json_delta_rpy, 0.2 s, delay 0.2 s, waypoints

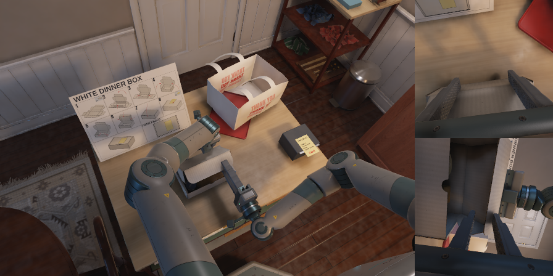R 581 -26 132, 100 0 -2, 2 0 100, 36. L 713 17 60, 21 0 -98, 0 -100 0, 100. Base. Camera 227 273 1106, 43 -26 -86, -46 -89 4

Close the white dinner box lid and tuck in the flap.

{"right": {"position": {"x": -11.2, "y": 0.1, "z": -20.0}, "rotation": {"roll": 0.2, "pitch": 29.2, "yaw": 0.5}, "grip": 0.36}, "left": {"position": {"x": -1.1, "y": 0.8, "z": -2.4}, "rotation": {"roll": 0.1, "pitch": 0.2, "yaw": 0.0}}, "base": {"forward": 0.0, "left": 0.1, "turn_left": 0.0}}
